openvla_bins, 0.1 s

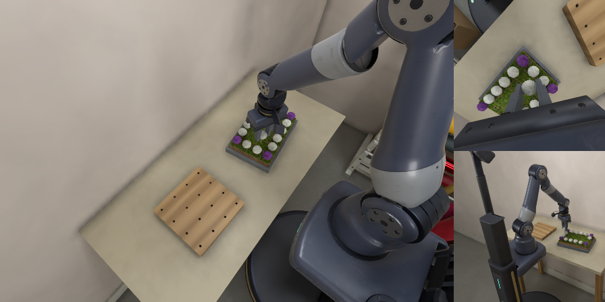R 114 -53 768, -1 52 85, -88 40 -26, 28. Base. Camera 770, -1 -52 -86

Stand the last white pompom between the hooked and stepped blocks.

140 111 139 128 128 128 43 128 128 128
